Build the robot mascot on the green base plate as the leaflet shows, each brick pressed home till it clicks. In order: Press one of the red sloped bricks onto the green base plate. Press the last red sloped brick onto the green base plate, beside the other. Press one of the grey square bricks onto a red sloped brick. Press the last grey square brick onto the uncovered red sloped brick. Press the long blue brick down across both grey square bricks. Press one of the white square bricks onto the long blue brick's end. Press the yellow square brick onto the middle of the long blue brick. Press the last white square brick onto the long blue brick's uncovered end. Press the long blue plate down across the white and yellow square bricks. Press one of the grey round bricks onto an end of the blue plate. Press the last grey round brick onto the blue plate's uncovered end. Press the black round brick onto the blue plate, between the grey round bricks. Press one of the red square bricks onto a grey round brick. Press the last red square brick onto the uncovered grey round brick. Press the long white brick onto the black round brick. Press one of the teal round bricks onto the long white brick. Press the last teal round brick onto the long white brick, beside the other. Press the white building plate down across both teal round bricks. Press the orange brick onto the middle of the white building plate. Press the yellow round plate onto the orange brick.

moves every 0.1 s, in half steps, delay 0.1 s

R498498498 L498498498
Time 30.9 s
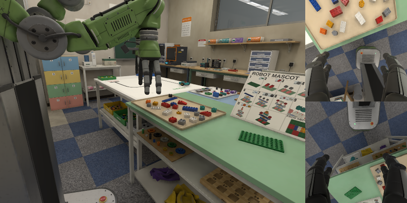C517 R496527391500600500479500598126t518426647i518574647m482574647r482426647e432492357 L484528476500600500521500402126t518574647i518426647m482426647r482574647e415491454

B501501504
R498500500 B503502515
B507504529
B510506543
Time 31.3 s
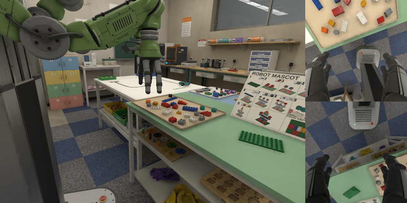C517 R497527395500600500475500597126t518426647i518574647m482574647r482426647e435492359 L481527480500600500525500403126t518574647i518426647m482426647r482574647e414491455

L501502504 B513509555
B515510565
B517511572
B517512576
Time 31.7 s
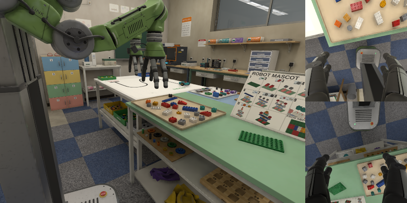C517 R501527415500600500461500592126t518426647i518574647m482574647r482426647e443492368 L473528497500600500539500408126t518574647i518426647m482426647r482574647e410491460

B517513576
B516512573
B515510567
B513509559
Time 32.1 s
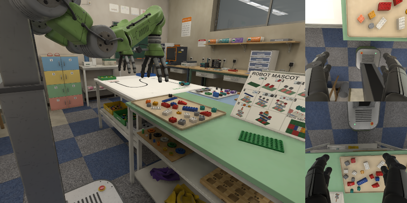C517 R500527444500600500442500581126t518426647i518574647m482574647r482426647e455492385 L455528517500600500558500419126t518574647i518426647m482426647r482574647e402491468

B511507547
B508505534
B505503520
B502501510
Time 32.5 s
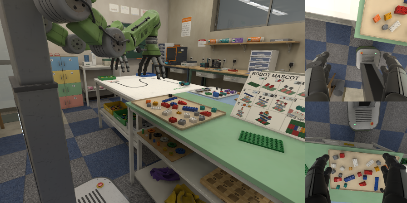C517 R497527460500600500432500573126t518426647i518574647m482574647r482426647e460492397 L443528527500600500568500427126t518574647i518426647m482426647r482574647e396491472

B503500512
B507500524
B512500540
B515500553
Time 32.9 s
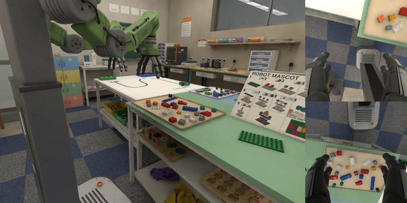C517 R495527467500600500427500568126t518426647i518574647m482574647r482426647e464492404 L437527530500600500573500432126t518574647i518426647m482426647r482574647e393491473

B518501563
B520501570
B522501575
B522501576
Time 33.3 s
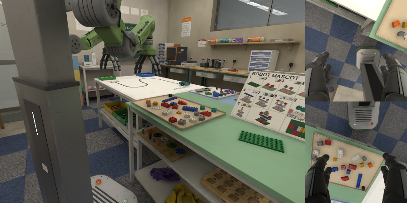C517 R491527487500600500416500555126t518426647i518574647m482574647r482426647e469492416 L422528539500600500584500445126t518574647i518426647m482426647r482574647e390491474

B521501574
B519501569
B517501561
R499498496 B514501549
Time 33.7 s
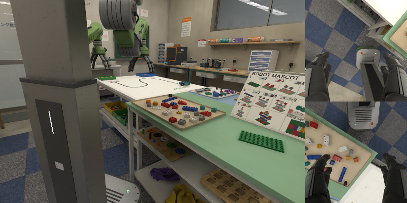C517 R480527509500600500407500536126t518426647i518574647m482574647r482426647e474492435 L402528546500600500593500464126t518574647i518426647m482426647r482574647e384491475

B510500537
B506500523
hold
hold
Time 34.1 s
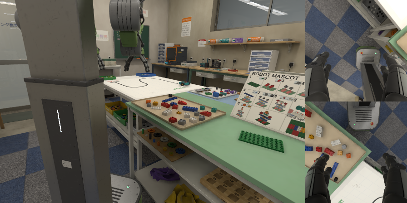C517 R473527518500600500404500527126t518426647i518574647m482574647r482426647e474492446 L392528547500600500596500473126t518574647i518426647m482426647r482574647e380491475

hold
hold
hold
R519506504500488500500t500501500i500499500m500499500r500501500
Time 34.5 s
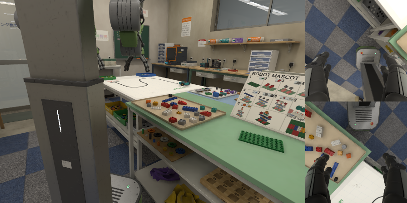C517 R474527518500600500404500527126t518426647i518574647m482574647r482426647e474492446 L392528547500600500596500473126t518574647i518426647m482426647r482574647e380491475

R542512506500476500500t500507500i500494500m500494500r500506500
R567518509500462500500t500512500i500488500m500488500r500512500
R586522511500452500500t500511500i500489500m500489500r500511500e508510519
R603526513502442500500t500509499i500490499m500490499r500510499
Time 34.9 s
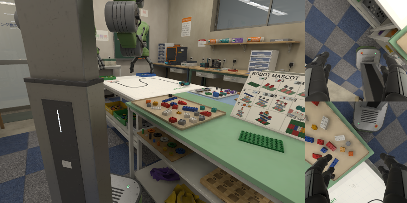C517 R487531520499600499400499502109t518437647i518563647m482563647r482437647e475493448 L392528547500600500596500473126t518574647i518426647m482426647r482574647e380491475

R616530517502434500500t500506500i500489500m500489500r500511500
R622532520502430498500t500505500i500489500m500489500r500511500
R624532519502430498500t500505500i500488500m500488500r500512500
R624532517502430498500t500507500i500489500m500489500r500511500
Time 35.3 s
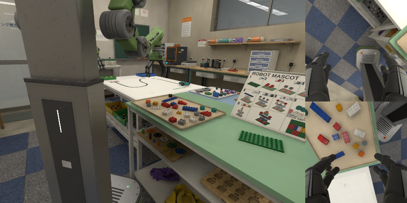C517 R508537524499600499408499460091t518444647i518551647m482551647r482449647e479494454 L392528547500600500596500473126t518574647i518426647m482426647r482574647e380491475

R622532518502430498500t500508500i500489500m500489500r500511500
R614530517504434497500t500508500i500488500m500488500r500512500
R605526515504440497500t500509500i500488500m500488500r500512500
R588522512504450497500t500509500i500489500m500489500r500510500
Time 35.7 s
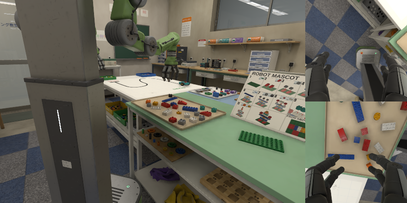C517 R533544528498600499438498421068t518454647i518538647m482538647r482462647e489492464 L393528547500600500596500473126t518574647i518426647m482426647r482574647e380491475

R574518511501458496500t500509500i500495500m500495500r500505500
R555512509501470496500t500511500i500497500m500497500r500504500
R538508504502482498500t500503500i500494499m500494499r500506499
R519504502t500510498i500483496m500483496r500518496
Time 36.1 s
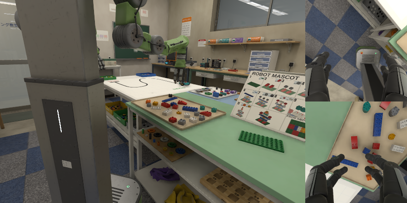C517 R547548530499600499462499408048t518466647i518530647m482530647r482470647e498491471 L393528547500600500596500473126t518574647i518426647m482426647r482574647e380491475

Rt500504500i500499500m500499500r500500499
R500496498t500507499i500496499m500496499r500504499
Rt500500501i500509502m500509502r500491502
Ri500506501m500506501
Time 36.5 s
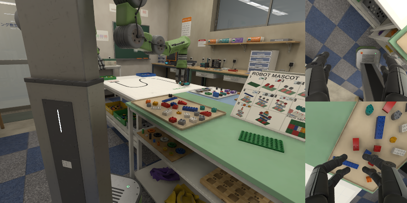C517 R549548531500600500463499407034t518473646i518523646m482523646r482477645e500491472 L393528547500600500596500473126t518574647i518426647m482426647r482574647e380491475

R500508500 L500508498
R500522500e500520500 L500522498e500522500
R498538498e500536500 L498538498e500538500
R498550498e498548498 L498552498e500550500
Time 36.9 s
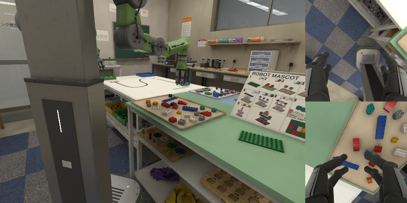C517 R549551531500600500463500407041t518471647i518529647m482529647r482471647e500492472 L393531547500600500596500473126t518574647i518426647m482426647r482574647e380493475

R498552498e500548500 L498552498e500552500
R500546498e500546500 L500548498e500548500
R500542498e500544500 L500542498e500544502
R500540498e500544500 L500542498e500544502
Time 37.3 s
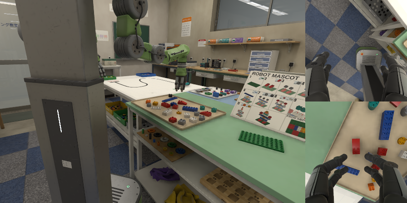C517 R549563531500600500463500407041t518471647i518529647m482529647r482471647e500504472 L393543547500600500596500473126t518574647i518426647m482426647r482574647e380505475

R498542498e500544500 L498542498e500544502
R498536498e500542500 L498538498e500540502
R498526498e500536500 L498526498e500530502
Re500518502 Le499516504
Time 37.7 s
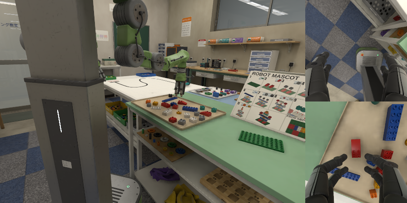C517 R549571531500600500463500407041t518471647i518529647m482529647r482471647e500513472 L393551547500600500596500473126t518574647i518426647m482426647r482574647e380514475

L500502498
hold
hold
hold
R500524498
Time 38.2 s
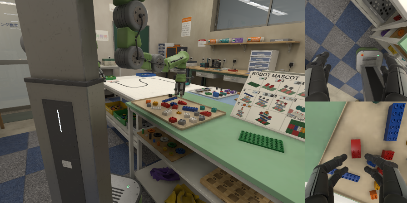C517 R549571531500600500463500407041t518471647i518529647m482529647r482471647e500514472 L393551547500600500596500473126t518574647i518426647m482426647r482574647e380514475

R500548498502498500500
R500554498
R500542498t500503500i500497500m500497500r500503500
R500530498t500505500i500495500m500495500r500505500
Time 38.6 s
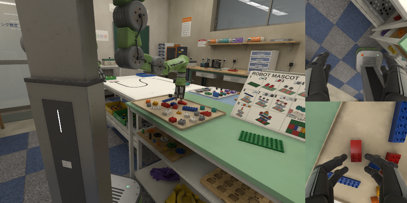C517 R549580531500600500464500407041t518471647i518529647m482529647r482471647e499518471 L393551547500600500596500473126t518574647i518426647m482426647r482574647e380514475

R500518498t500505500i500495500m500495500r500505500
R498510498t500505500i500495500m500495500r500505500
Rt500505500i500495500m500495500r500505500
Rt500501500i500498500m500498500r500502500
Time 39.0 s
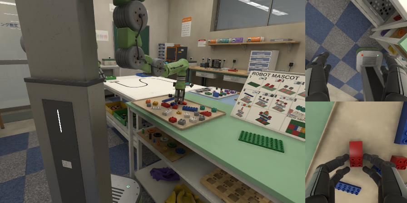C517 R549584530500600500464500407030t518477647i518523647m482523647r482477647e499519471 L393551547500600500596500473126t518574647i518426647m482426647r482574647e380514475

R500500498t500509497i500486496m500487496r500513496
Rt500517493i500475490m500477490r500523490
Rt500518493i500474489m500478490r500523490
Ri500476491m500487495r500513495
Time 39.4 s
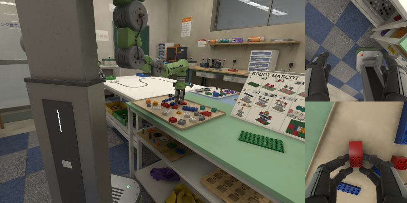C517 R549584530500600500464500407026t518479646i518521646m482506641r482493641e499519471 L393551547500600500596500473126t518574647i518426647m482426647r482574647e380514475

Rt500515495i500479492m500496499r500504499
R498498498t500513496i500482494m500499500r500501500
Rt500511497i500485495m500501501r500499501
Rt500510497i500487496m500503501r500497501
Rt500508498i500489497m500504502r500496502
R500498498t500507498i500491498m500505502r500495502
Rt500506498i500492498m500505502r500495502
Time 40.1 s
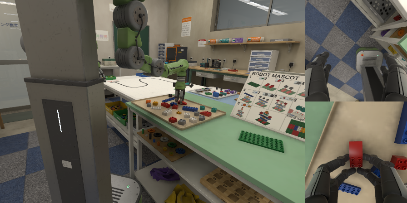C517 R549584530500600500464500407027t518479647i518521647m482509643r482491643e499519471 L393551547500600500596500473126t518574647i518426647m482426647r482574647e380514475

R500488498t500512496i500484494m500496498r500504498
R498472498t500520492i500472488m500483492r500517492
R504456489500506500500t500527488i500464482m500475486r500525486
R510442471500514500500i500464482m500481489r500519489
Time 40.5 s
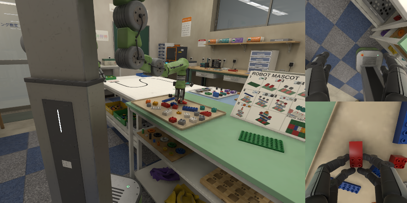C517 R549581530500600501463501407026t518480647i518521646m482506641r482494641e499517471 L393551547500600500596500473126t518574647i518426647m482426647r482574647e380514475

R526446446500526500500t500527488i500463481m500481489r500519489
R542464416500538500500i500462481
R554484395498546500500
R558494386498548500500
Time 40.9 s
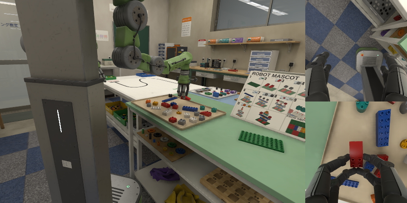C517 R555572520500600501448501415025t518480647i518521646m482505641r482495641e499516466 L393551547500600500596500473126t518574647i518426647m482426647r482574647e380514475

R558498386498550500500
R558500384498550500500
R558500384498550500500
R556502384498550500500
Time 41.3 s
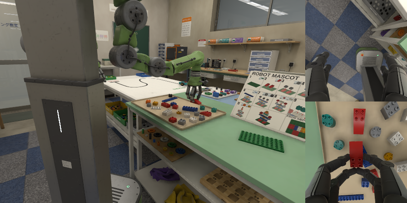C517 R567571496500600501421501438025t518480647i518521646m482505641r482495641e501517457 L393551547500600500596500473126t518574647i518426647m482426647r482574647e380514475

R558500384500550500500
R558500384500550500500
R558498384498550498500
R558498386498548498500e539488472 Le500502500
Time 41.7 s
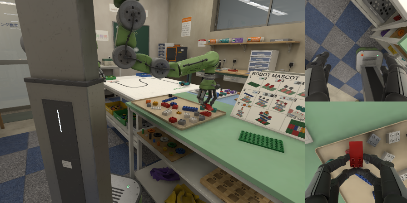C517 R580572472500600502404500471025t518480647i518521646m482505641r482495641e506517451 L393551547500600500596500473126t518574647i518426647m482426647r482574647e380514475

R558498386498548498500
R556500384498550500500
R556500384500550500500
R558498386500550498500
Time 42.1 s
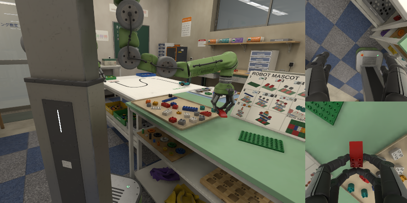C517 R592572448499600501400499506025t518480647i518521646m482505641r482495641e516515444 L393551547500600500596500473126t518574647i518426647m482426647r482574647e380515475

R555498391498548498500
R550498398498544498500
R545496409498538498500
R537496423497532496500
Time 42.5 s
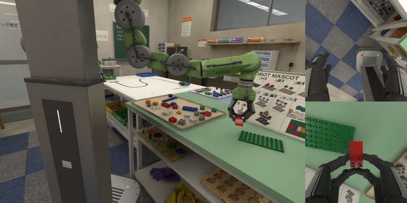C517 R604572425499600501408499540025t518480647i518521646m482505641r482495641e528511435 L393551547500600500596500473126t518574647i518426647m482426647r482574647e380515475

R529496441499524496500
R522498457500516498500
R515498472500510498500
hold
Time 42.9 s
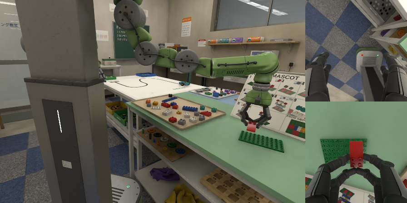C517 R611572411500600501418499557025t518480647i518521646m482505641r482495641e537506428 L393551547500600500596500473126t518574647i518426647m482426647r482574647e380515475

hold
hold
hold
hold
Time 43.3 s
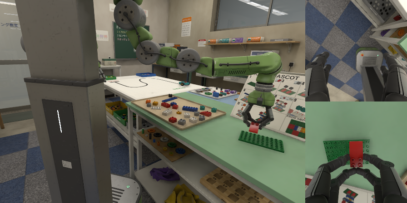C517 R612572411500600501418500558025t518480647i518521646m482505641r482495641e536507428 L393551547500600500596500473126t518574647i518426647m482426647r482574647e380515475

hold
R498498500
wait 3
R498528498500498500500
R498554500
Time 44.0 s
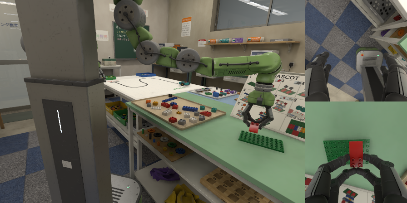C517 R612572411501600500418500558025t518480647i518521646m482505641r482495641e536507428 L393551547500600500596500473126t518574647i518426647m482426647r482574647e380515475

R498554500
R500532500
R500516500
R500506500
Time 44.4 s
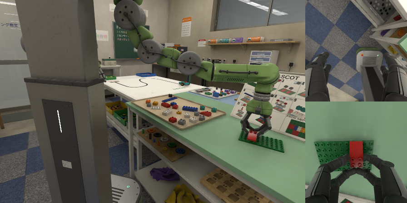C517 R612583411500600500418500557025t518480647i518521646m482505641r482495641e537509428 L393551547500600500596500473126t518574647i518426647m482426647r482574647e380515475

R498500502
R495500503
R492500500
hold
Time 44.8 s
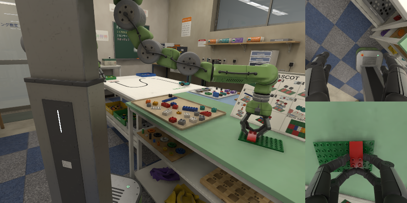C517 R612583411500600500418500557025t518481647i518521646m482505641r482495641e537510428 L393551547500600500596500473126t518574647i518426647m482426647r482574647e380515475

R495500495
R499500494
R503500495
R504500499
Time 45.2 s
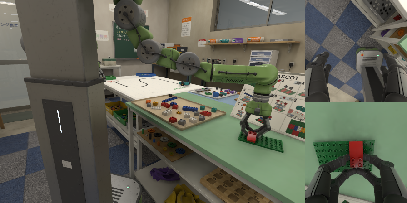C517 R612583410500600500418500557025t518481646i518522646m482505641r482495641e537510427 L393551547500600500596500473126t518574647i518426647m482426647r482574647e380515475

R500500502
R499500504
R496504503
R494510501500500500500
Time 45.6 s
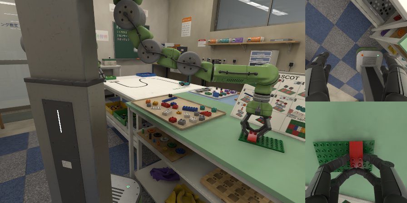C517 R612583411500600500418500557025t518481646i518521646m482505641r482495641e537510428 L393551547500600500596500473126t518574647i518426647m482426647r482574647e380515475

R492520500500500502500
R489528498
R487534497501500504500
R485540497
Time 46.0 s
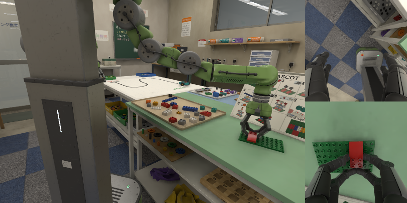C517 R612584411500600499418501557025t518481646i518521646m482505641r482495641e538509428 L392551547500600500596500473126t518574647i518426647m482426647r482574647e380515475

R485536497503500504500
R485534499
R489522498
R492508500502500500500
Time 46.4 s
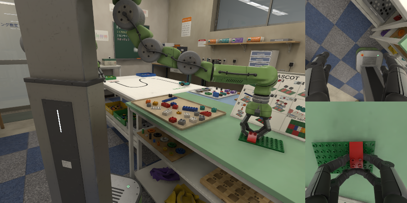C517 R612584411500600499418501557025t518481646i518521646m482505641r482495641e538509428 L392552547500600500596500473126t518574647i518426647m482426647r482574647e380515475

R496500501
R498496500
R498496500
hold
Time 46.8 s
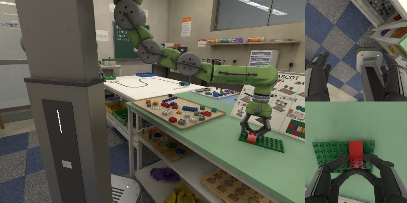C517 R612584410500600499418500557025t518481646i518521646m482505641r482495641e537510428 L393551547500600500596500473126t518574647i518426647m482426647r482574647e381515475

hold
hold
R492490502
R483484506
R464488512
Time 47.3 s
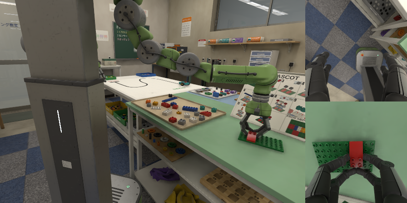C517 R611583411500600500418500557025t518480646i518521646m482505641r482495641e536510428 L393551547500600500596500473126t518574647i518426647m482426647r482574647e380515475

R447494519
R432498524
R426498528
R424500528
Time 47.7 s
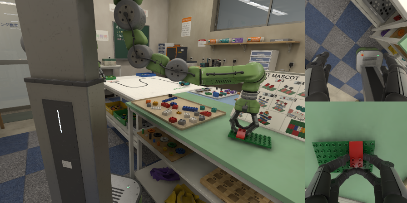C517 R600582415501600499418501557025t518480646i518521646m482505641r482495641e526517431 L393551547500600500596500473126t518574647i518426647m482426647r482574647e380515475

R428500525
R437500521
R447502519
R464506514
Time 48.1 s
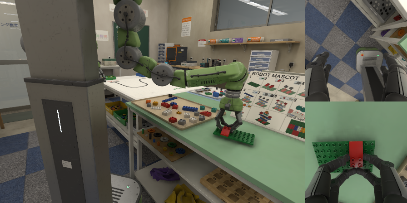C517 R585582421501600499418501557025t518480646i518521646m482505641r482495641e508524435 L393551547500600500596500473126t518574647i518426647m482426647r482574647e380515475

R477508507
R490506502
R496506501t500520492i500471488m500486493r500515493
Rt500507498i500489497m500495498r500505498
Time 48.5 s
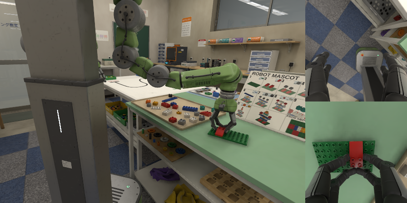C517 R582584422500600500418501557025t518480646i518521646m482505641r482495641e506525436 L393551547500600500596500473126t518574647i518426647m482426647r482574647e380515475

Rt500499500i500501500m500501500r500499500
Rt500499500i500501500
Rt500499500i500501500m500501500r500499500
Rt500498500i500501500m500502500r500498500
Rt500495499i500505499m500508501r500492501
Rt500492499i500509499m500516503r500484503
